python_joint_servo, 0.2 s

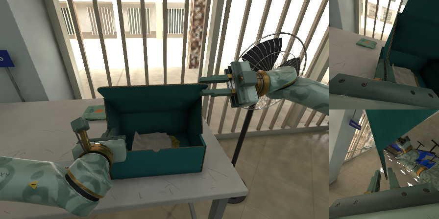R joints 105 57 -83 87 -24 71 33, 575 -164 301, 1 100 0, -70 0 -71, 22. L joints 111 31 -108 126 43 -109 142, 608 96 155, 97 -2 -23, -2 -100 3, 2. Torso joints 189. Base. Head -8 30. Camera 226 -13 445, 86 -12 -50, -14 -99 0
right.servo_j([1.837, 0.999, -1.444, 1.519, -0.421, 1.232, 0.574])
right.gripper.move(0.022)
left.servo_j([1.930, 0.544, -1.884, 2.192, 0.750, -1.901, 2.476])
left.gripper.move(0.002)
torso.move(0.189)
base.move(0.000, 0.000, 0.000)
head.move(-0.140, 0.522)

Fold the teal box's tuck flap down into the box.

right.servo_j([1.836, 1.002, -1.444, 1.520, -0.421, 1.234, 0.572])
right.gripper.move(0.004)
left.servo_j([1.930, 0.543, -1.884, 2.190, 0.751, -1.899, 2.475])
left.gripper.move(0.000)
